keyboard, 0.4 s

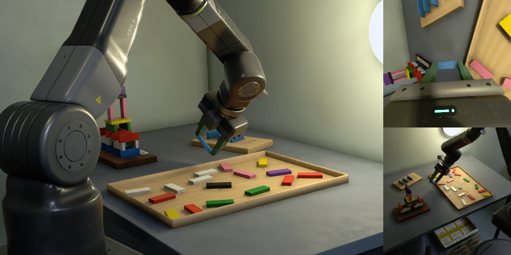R 22 331 1426, -35 72 59, 55 67 -49, 51. Camera 1194, -1 20 98, 100 5 0

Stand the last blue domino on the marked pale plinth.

> d43 w56 k15 e21 j22 x6
